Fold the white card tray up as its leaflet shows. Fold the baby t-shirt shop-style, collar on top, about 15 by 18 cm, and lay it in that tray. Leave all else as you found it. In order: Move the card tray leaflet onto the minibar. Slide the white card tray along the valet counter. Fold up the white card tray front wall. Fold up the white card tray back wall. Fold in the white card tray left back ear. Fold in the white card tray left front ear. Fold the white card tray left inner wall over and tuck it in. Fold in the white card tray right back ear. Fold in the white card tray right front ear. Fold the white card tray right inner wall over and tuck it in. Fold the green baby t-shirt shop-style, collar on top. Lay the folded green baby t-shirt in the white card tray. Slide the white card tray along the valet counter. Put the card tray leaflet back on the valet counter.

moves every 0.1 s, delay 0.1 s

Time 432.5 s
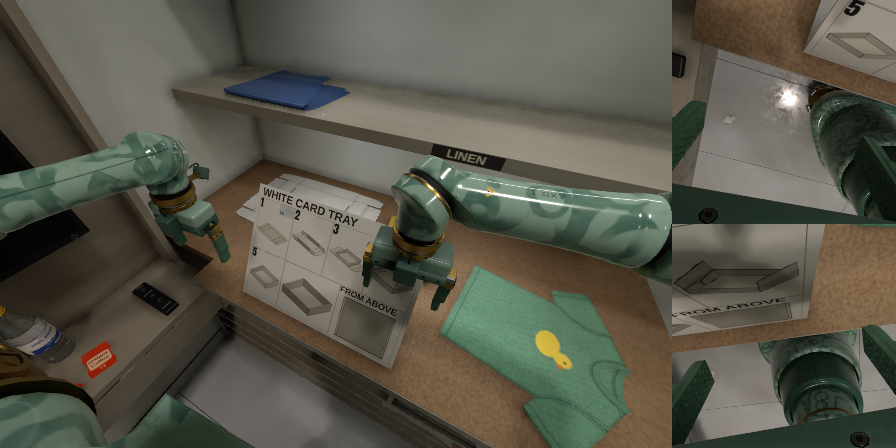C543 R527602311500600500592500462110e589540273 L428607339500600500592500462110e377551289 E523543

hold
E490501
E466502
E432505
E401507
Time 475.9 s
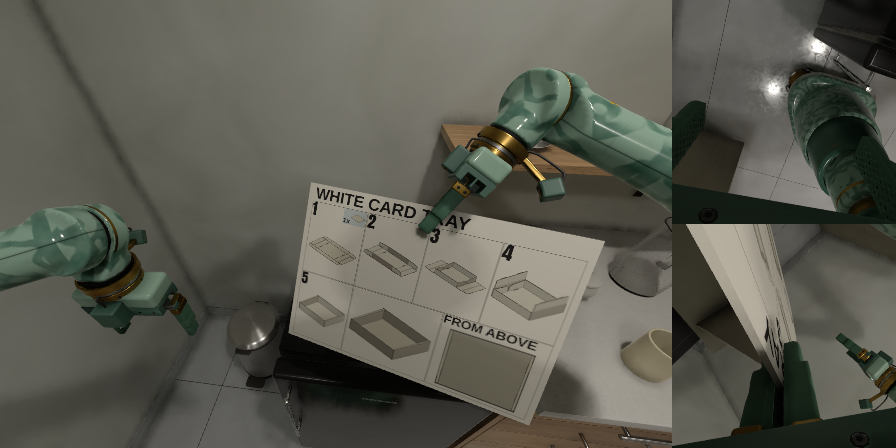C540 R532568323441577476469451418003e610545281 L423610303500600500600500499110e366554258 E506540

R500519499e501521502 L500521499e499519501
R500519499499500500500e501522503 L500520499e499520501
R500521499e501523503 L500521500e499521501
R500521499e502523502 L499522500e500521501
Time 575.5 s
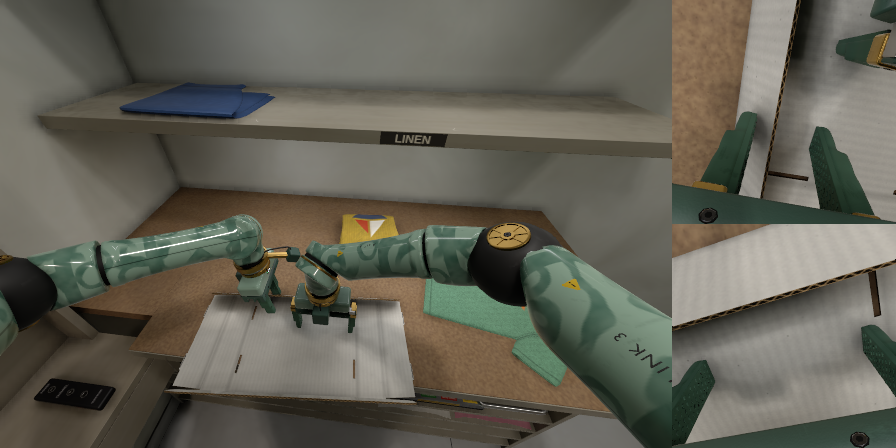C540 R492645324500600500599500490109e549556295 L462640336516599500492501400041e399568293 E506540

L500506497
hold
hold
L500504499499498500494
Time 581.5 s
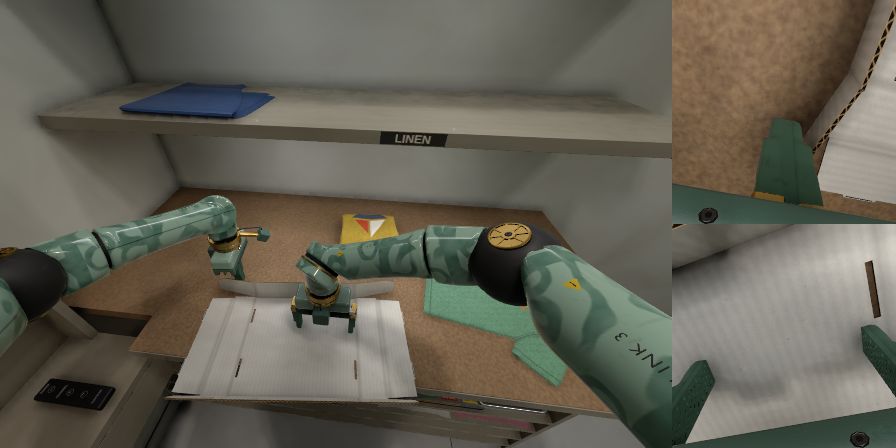C540 R492645324500600500599500490109e549556295 L436642354500600500499500400000e401566295 E506540

L500502500
hold
hold
L498500497
L495500493
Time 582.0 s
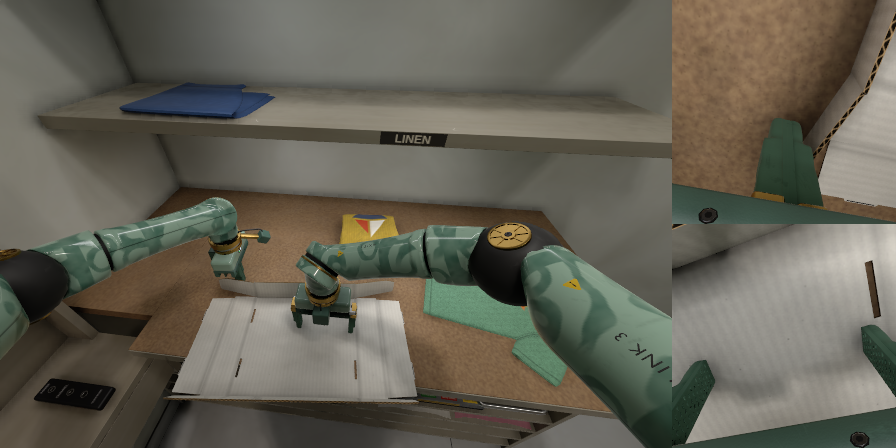C540 R492645324500600500599500490109e549556295 L436643354500600500499500400000e401566294 E506540

L494500489
L494500486e487495493
L495501484
L496501482
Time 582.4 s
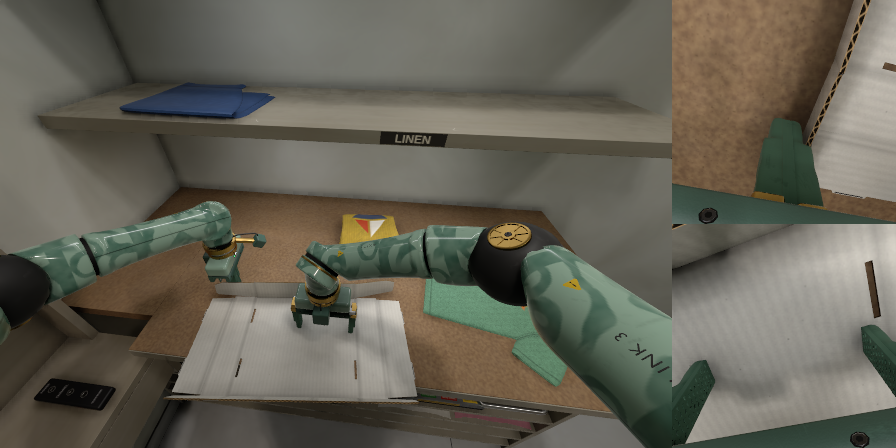C540 R492645324500600500599500490109e549556295 L434643349500600500499500400000e395565291 E506540

L499501480
L501502480
L504502481
L506501481500500501500
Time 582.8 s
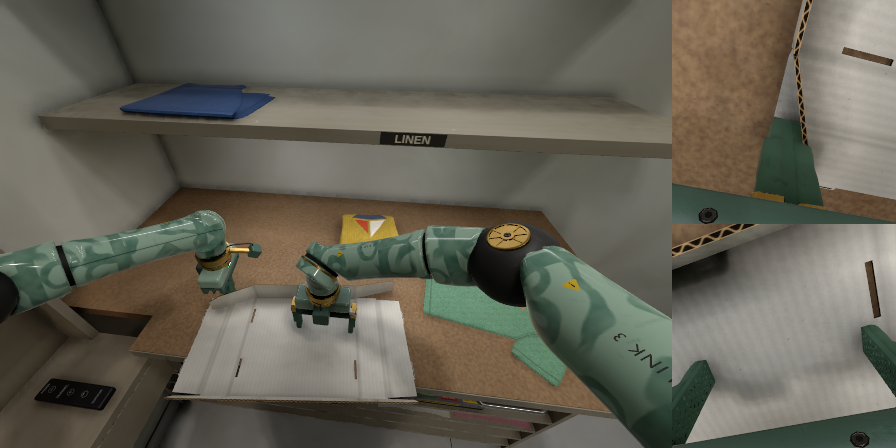C540 R492645324500600500599500490109e549556295 L434643340500600501499501400000e390565287 E506540

L509501482
L512501484
L515500486
L516500489499500499500
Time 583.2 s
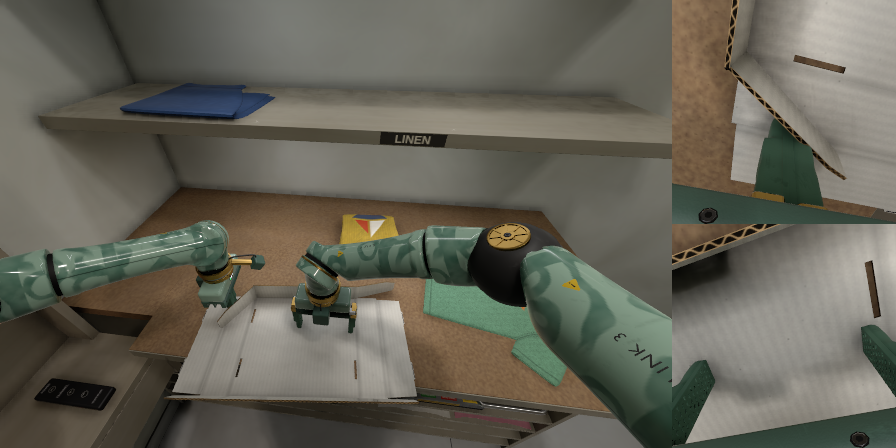C540 R492645324500600500599500490109e549556295 L438643333500600501500501400000e389565286 E506540

L518500491499500497500
L519501493500500496500
L520500496500500495500
L520500499500500495500
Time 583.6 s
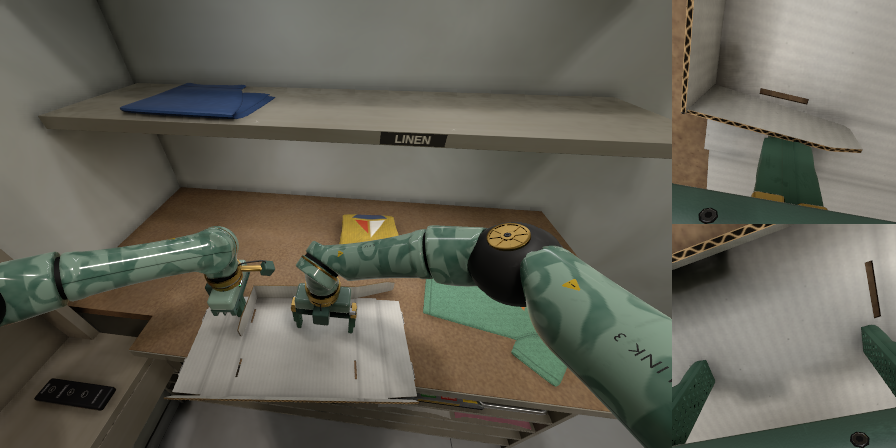C540 R492645324500600500599500490109e549556295 L446643329504600501500501400000e390566287 E506540

L520500502500500495500
L519500504499500495500
L517500506499500496500
L516500507500500496500
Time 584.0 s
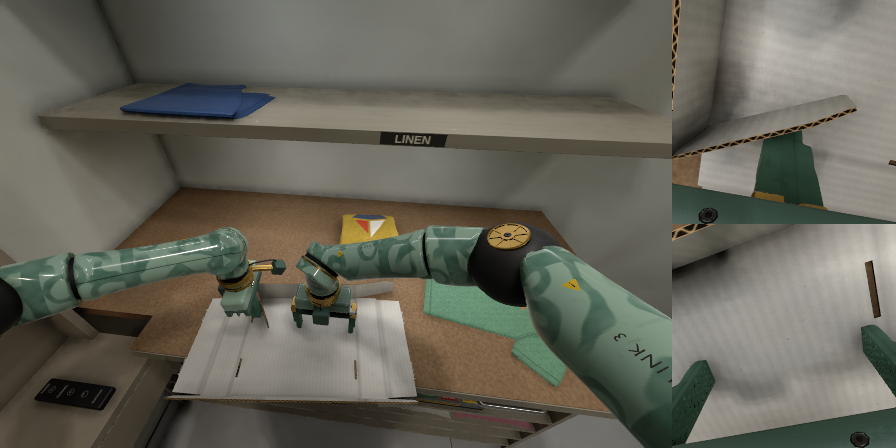C540 R492645324500600500599500490109e549556295 L454643330511599500500500400000e394568289 E506540

L513500508500500497500
L512500508500500497500
L509500509
L507500508
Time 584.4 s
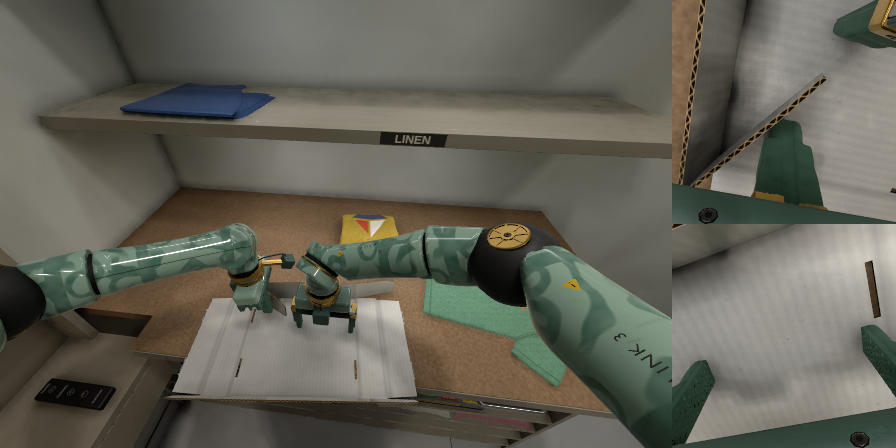C540 R492645324500600500599500490109e549556295 L460643333515599500500500400000e398569291 E506540

L505500507
L504500505
L502500503
hold
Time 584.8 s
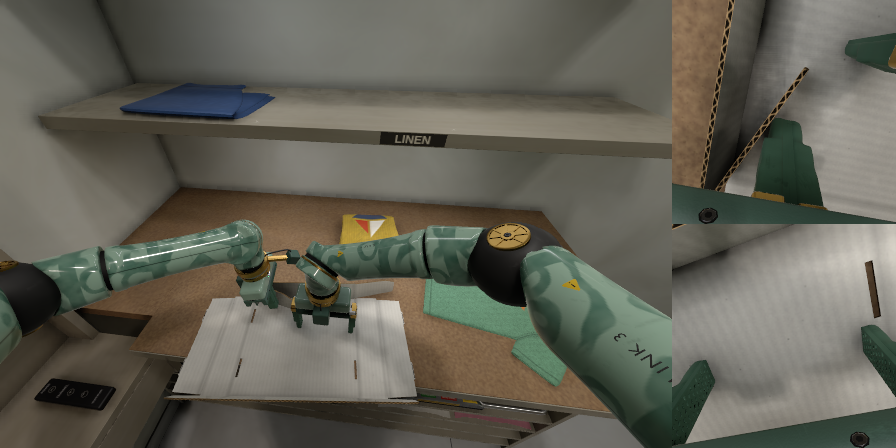C540 R492645324500600500599500490109e549556295 L462643336515599500500500400000e400569292 E506540

hold
hold
L501500503
L503500506
L504500506
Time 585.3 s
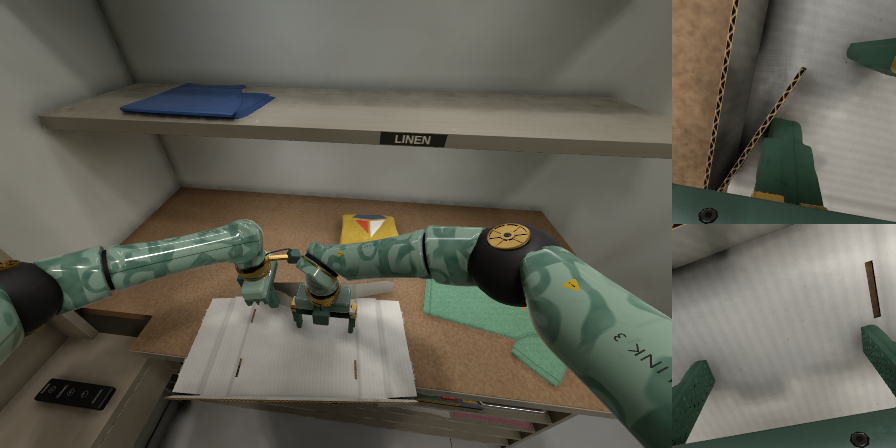C540 R492645324500600500599500490109e549556295 L462643337515599500500500400000e401569293 E506540

L503499504
L499498498
L494497492
L489496487500500502500
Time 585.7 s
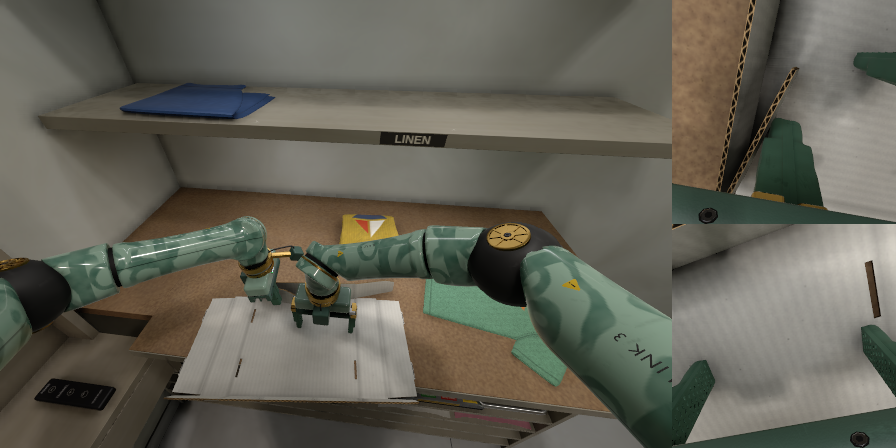C540 R492645324500600500599500490109e549556295 L463642337515599500500500400000e400569293 E506540

L485494485500500504500
L482492486500500506500
L478491488500500507500
L476491492500500506500
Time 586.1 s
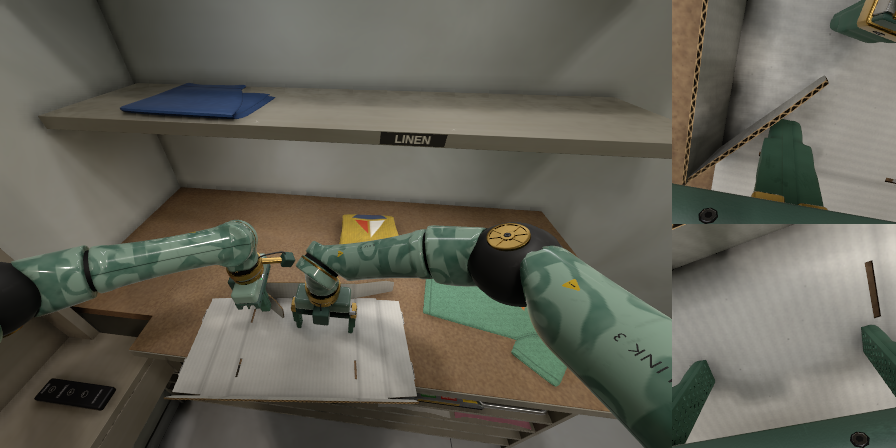C540 R492645324500600500599500490109e549556295 L456639331509600500500501400000e394566290 E506540

L476491496500500505500
L475490501499500505500
L476490503499501504500
L483492501
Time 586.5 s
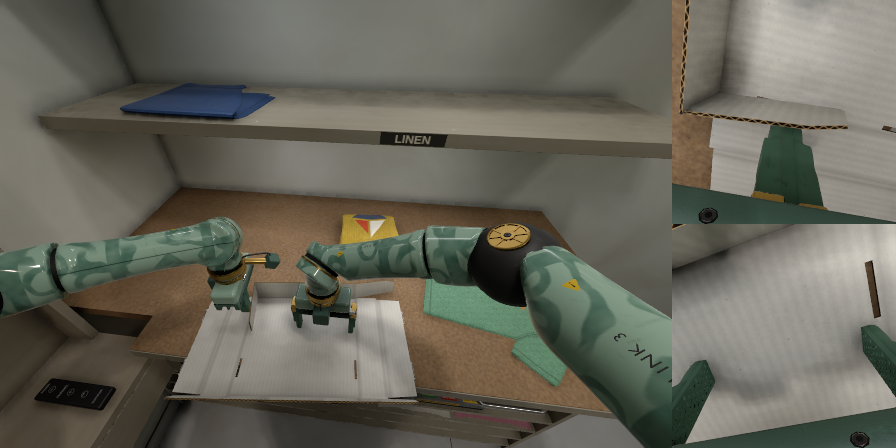C540 R492645324500600500599500490109e549556295 L445635330501600500500500400000e388562287 E506540

L491494497500500501500
L490492493
L486489488
L484488483
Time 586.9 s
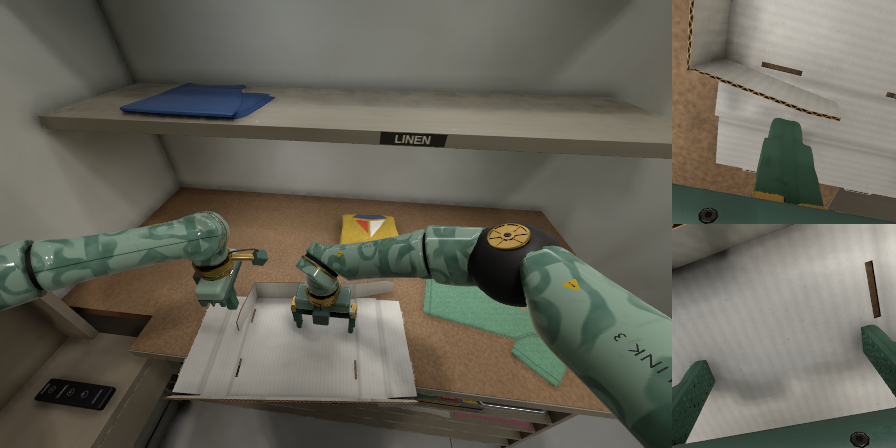C540 R492645324500600500599500490109e549556295 L440631327500600501500501400000e384559283 E506540

L486489479
L490493475
L494498471
L497501469
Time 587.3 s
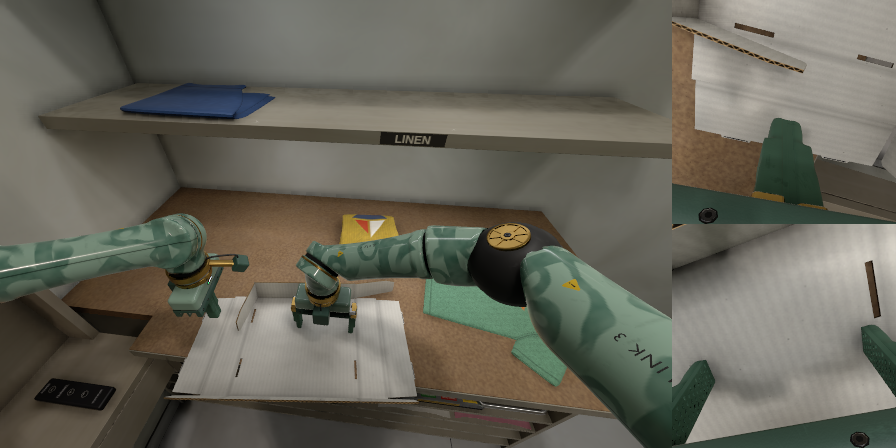C540 R492645324500600500599500490109e549556295 L435627318500600501499501400000e377556276 E506540

L499502468
L499502467
L499502468
L499503468
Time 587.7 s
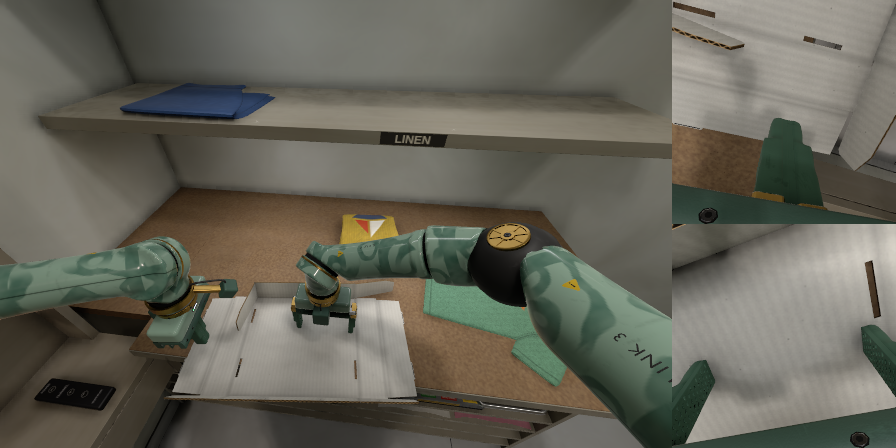C540 R492645324500600500599500490109e549556295 L434628303500600501500501400000e372555269 E506540

L499503467
L499502467500500501500
L499502468
L499505471
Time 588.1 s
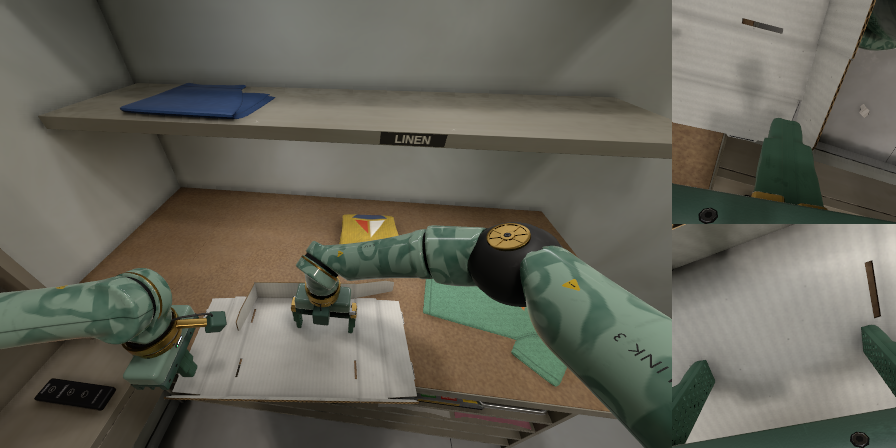C540 R492645324500600500599500490109e549556295 L434629289500600501500501400000e369555263 E506540

L499509476499500500500
L499515482
L500521488
L501524496e503508505
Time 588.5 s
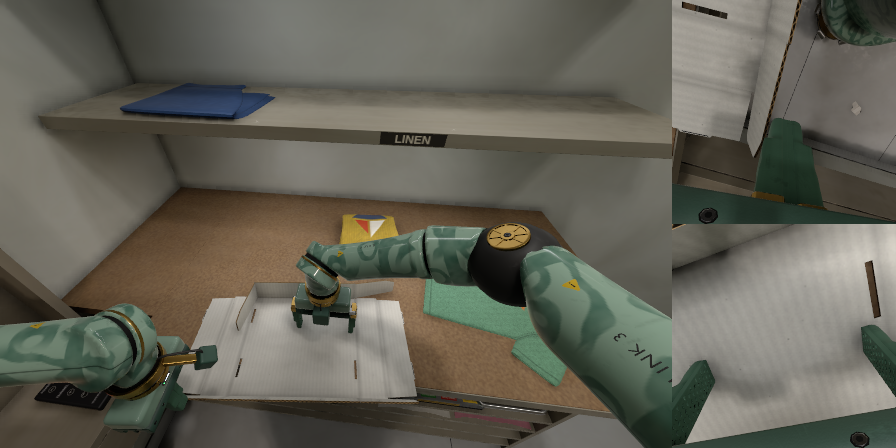C540 R492645324500600500599500490109e549556295 L433633279500600500500500400000e368557260 E506540

L501523500
L500518502
L500511501
L500505500
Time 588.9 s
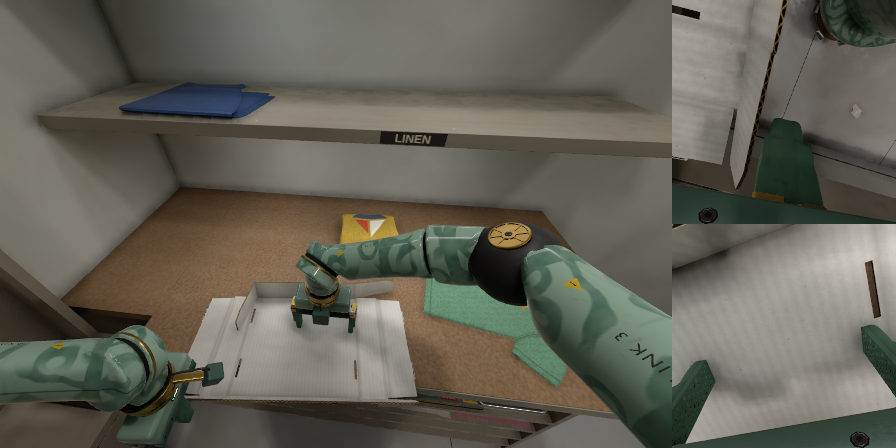C540 R492645324500600500599500490109e549556295 L434642279500600500499500400000e369560262 E506540

hold
hold
L499499504
L498499508
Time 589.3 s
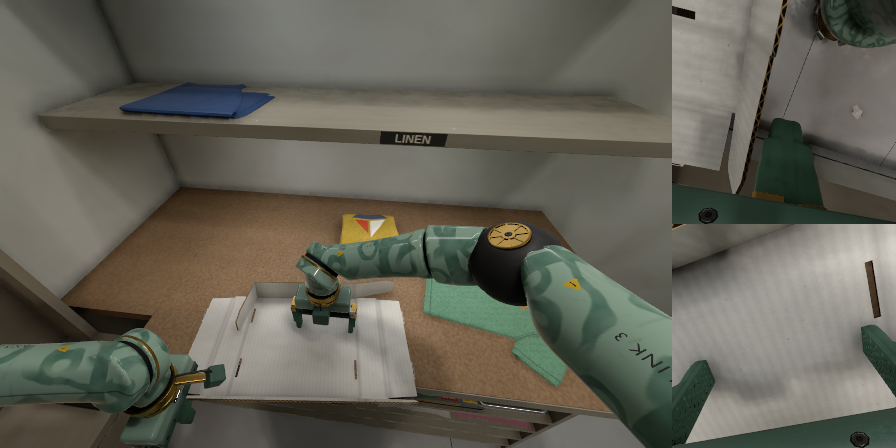C540 R492645324500600500599500490109e549556295 L434643279500600500499500400000e370560262 E506540

L497500512
L498500515
L499500517
L501500519
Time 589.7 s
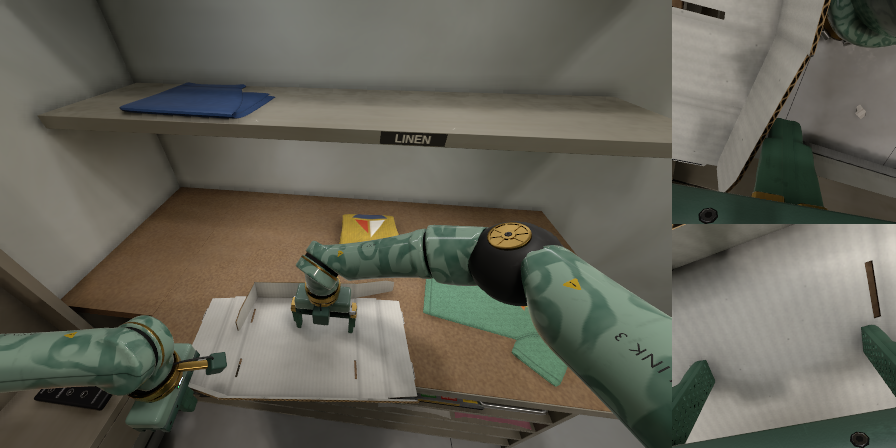C540 R492645324500600500599500490109e549556295 L433643285500600500499500400000e370560263 E506540

L504499520
L507499520
L509500519
L511500517
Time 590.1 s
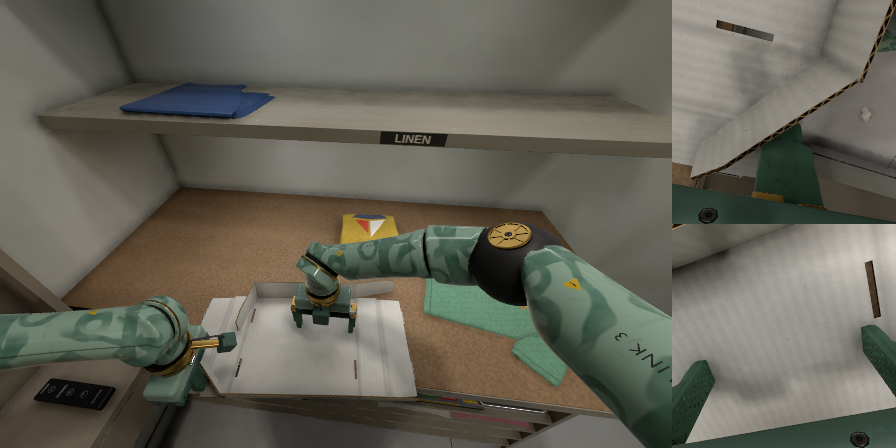C540 R492645324500600500599500490109e549556295 L435643293500600500499500400000e373561268 E506540

L514500515
L516500513
L517500511500500498500
L518499509500500496500
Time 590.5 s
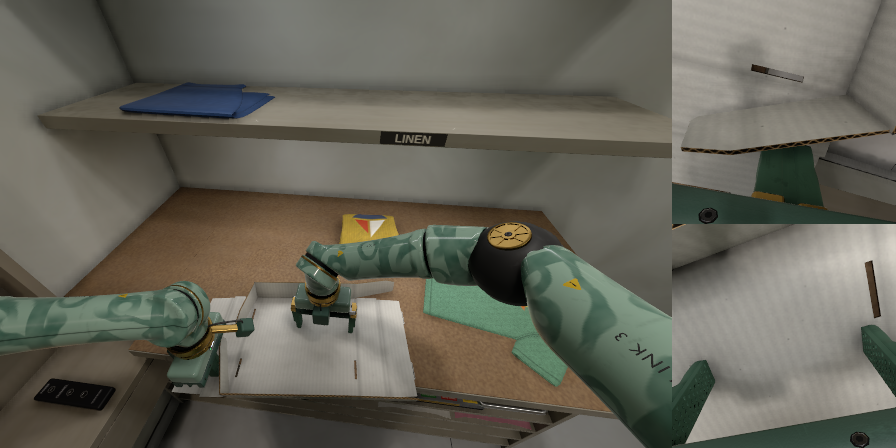C540 R492645324500600500599500490109e549556295 L442643299500600500499500400000e378563274 E506540

L519499506500500495500
L520500503500500495500
L520501500500500495500
L520500498500500495500
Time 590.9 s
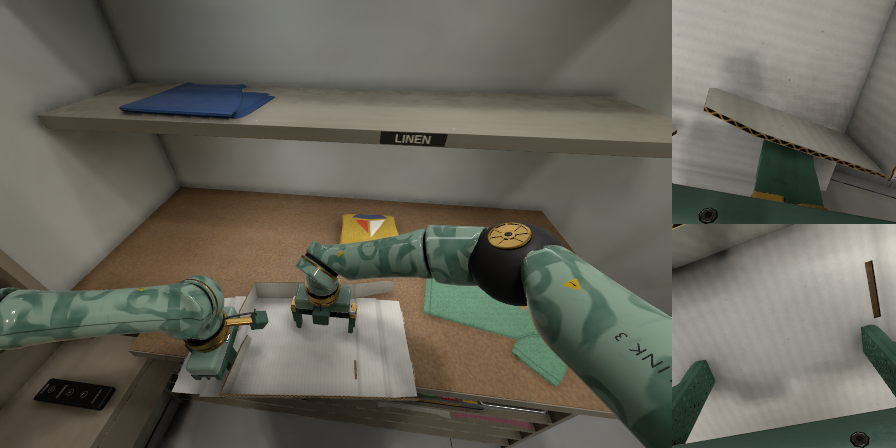C540 R492645324500600500599500490109e549556295 L450643300508600500499500400000e381566278 E506540

L519500495500500496500
L518500493500500496500
L516500491500500496500e504502503
L514500490500500496500
